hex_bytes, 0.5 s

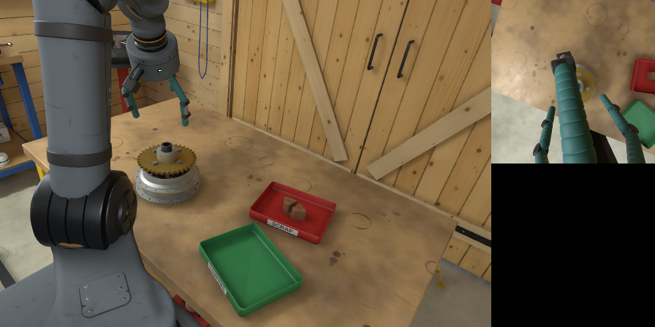R -172 352 771, 0 91 42, 92 -16 35, 124. Camera 1443, 4 54 84, 100 -8 0

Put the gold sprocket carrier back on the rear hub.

8AA8536A773A9DD7FC00D
